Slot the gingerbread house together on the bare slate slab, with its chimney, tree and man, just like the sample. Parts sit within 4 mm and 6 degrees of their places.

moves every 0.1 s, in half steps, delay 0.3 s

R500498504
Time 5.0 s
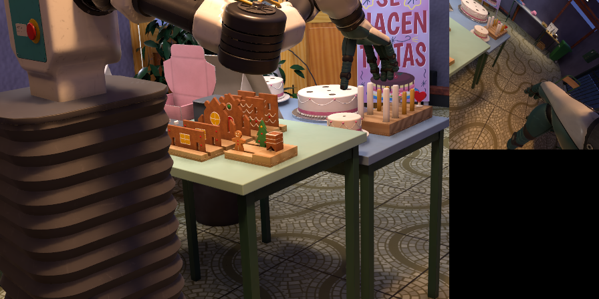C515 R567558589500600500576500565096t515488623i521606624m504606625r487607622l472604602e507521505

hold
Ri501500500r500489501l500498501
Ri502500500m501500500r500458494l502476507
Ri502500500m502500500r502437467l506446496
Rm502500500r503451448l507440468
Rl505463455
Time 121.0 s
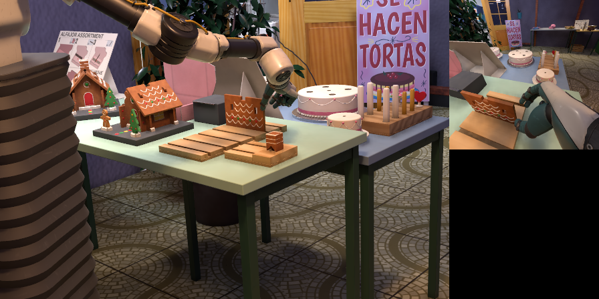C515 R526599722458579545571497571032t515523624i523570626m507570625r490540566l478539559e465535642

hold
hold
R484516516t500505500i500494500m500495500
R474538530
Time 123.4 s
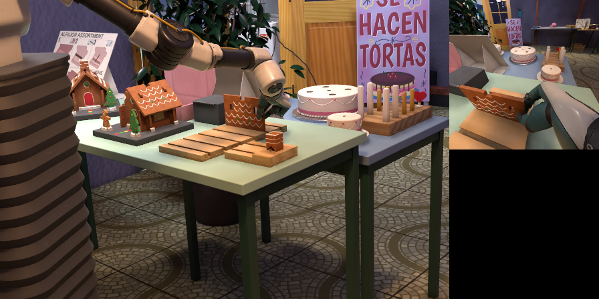C515 R521607728458579545571497570002t516536624i525552626m507553624r490540560l479540554e461540649

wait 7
R496484498
R496474498
R496462498
R496460500
R496470500
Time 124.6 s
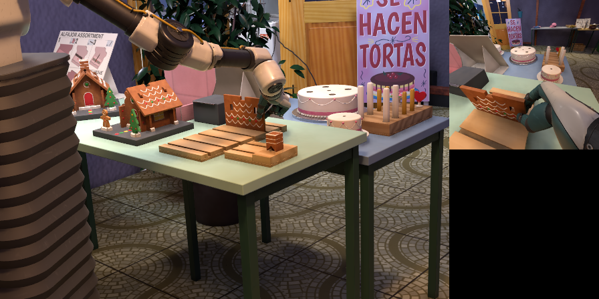C515 R521607728458579546571497570002t516536624i524552626m508553624r490540559l480538554e461540648

hold
hold
R496494500
hold
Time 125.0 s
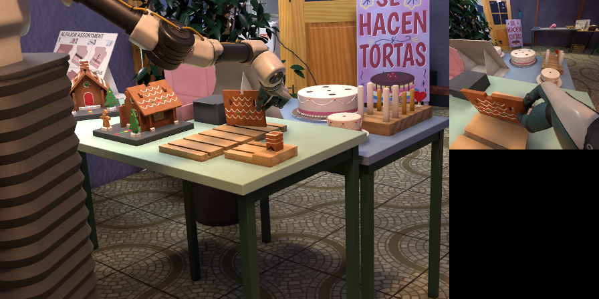C515 R521601728458579545571497571002t515536624i524552626m508553624r490540559l480538554e462539642

hold
R478476502500512506500
R458460507502522512500
R444450509504526514500
R442446511504526514500
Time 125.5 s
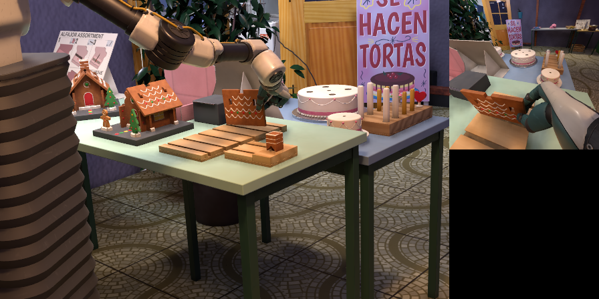C515 R521600728458579545571497571002t515536624i524552626m508553624r490540559l480538554e462539642

R438446513504528516500
R438446515504528518500
R440446515504528518500
R440444517504530518500
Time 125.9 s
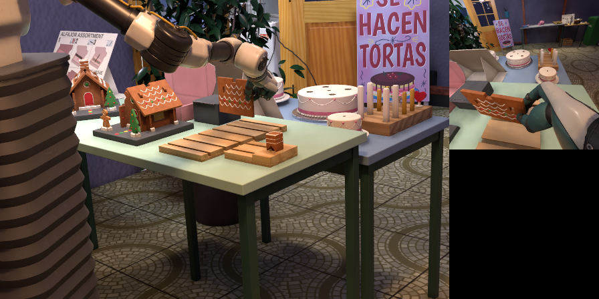C515 R512592730460575553581502558002t515536624i524552626m508553624r490540559l480538554e461538628

R434442517504532518500
R432440517506532520500
R432440515506532520500
R434440517504532518500
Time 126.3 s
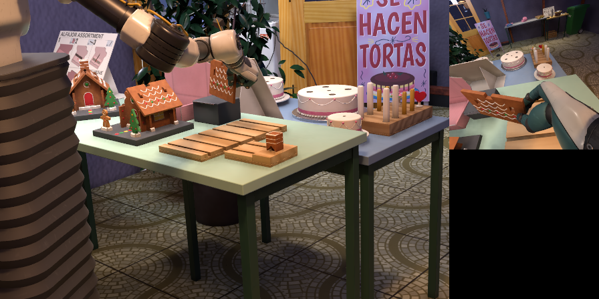C515 R500581733464570562591511541002t515536624i524552626m508553624r490540559l480538554e460537620

R434440517504532518500
R434440519504532518500
R436444517504530518500
R456462513502520512500
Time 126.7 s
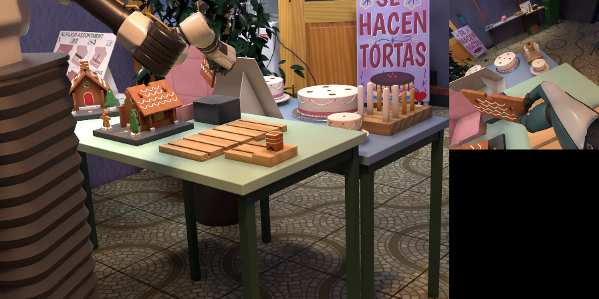C515 R485568737472563573596524517002t515536624i524552626m508553624r490540559l480538554e456542620

R480482508
hold
hold
hold
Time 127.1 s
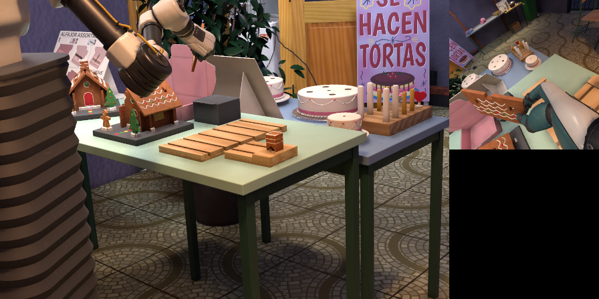C515 R475558740479559578594533500002t515536624i524552626m508553624r490540559l480538554e448552627

hold
hold
R496498504
R496500504
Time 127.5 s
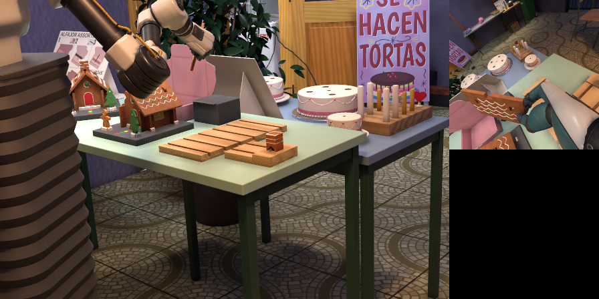C515 R475558740479559578594533500002t515536624i524552626m508553624r490540559l480538554e447553628

hold
hold
R498496502
hold
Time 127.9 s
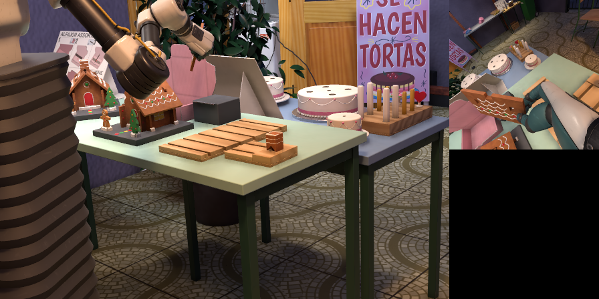C515 R475559740479559578594533500002t515536624i524552626m508553624r490540559l480538554e447553629

B500503501
B500512504
B501525510
B501538515
B501550519
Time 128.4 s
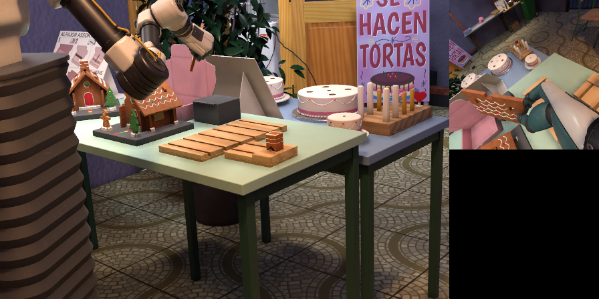C515 R475559740479559578594534500002t515536624i524552626m508553624r490540559l480538554e446553629

B501557521
B501561523
B501560523
B501558522
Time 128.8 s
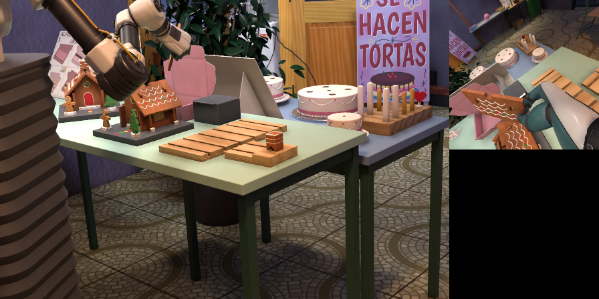C515 R453559751475559577594533505002t515536624i524552626m508553624r490540559l480538554e432555638

B501549519
B501538515
B501526511
B500512505
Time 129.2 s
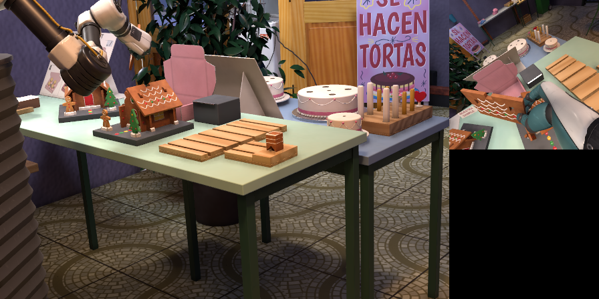C515 R422559766470559575594533511002t515536624i524552626m508553624r490540559l480538554e410553650

hold
hold
hold
hold
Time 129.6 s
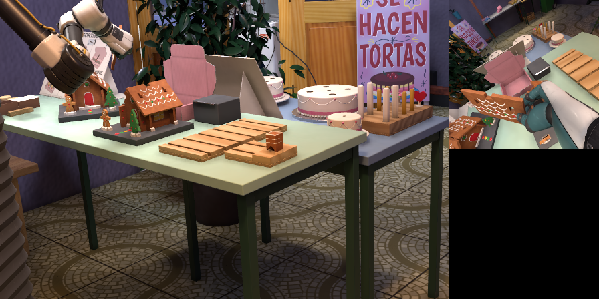C515 R410559771469559574594533513002t515536624i524552626m508553624r490540559l480538554e399553656

hold
hold
hold
hold
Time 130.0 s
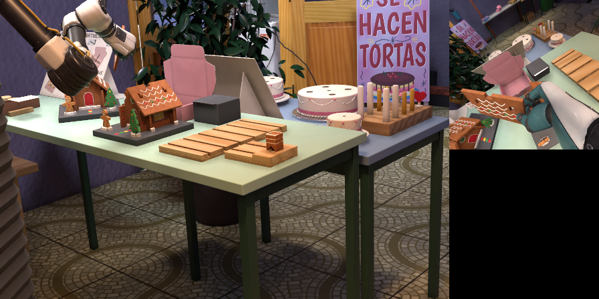C515 R412559770468559574593534513002t515536624i524552626m508553624r490540559l480538554e399553656

hold
hold
R492514500500514508500
R486530500502526514500
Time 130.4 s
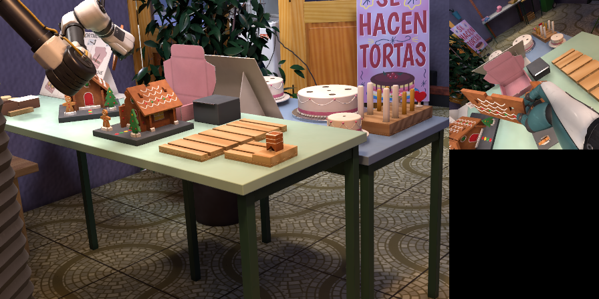C515 R411559770468559574593533513002t515536624i524552626m508553624r490540559l480538554e399553656

R482540500502534518500
R482542498500534518500
R484542498500534520500
R486540498502534520500
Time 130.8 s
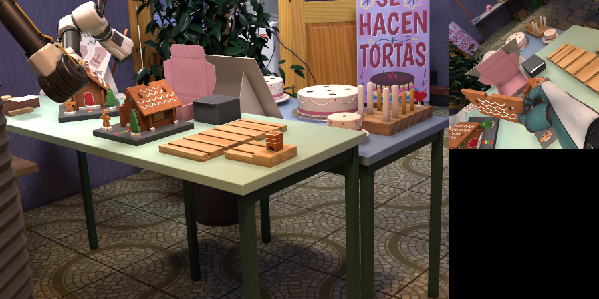C515 R411563770473557578592539503002t515536624i524552626m508553624r490540559l480538554e392558658

R486540498502534518500
R484540498500532518500
R482540498500532518500
R484538500502534518500
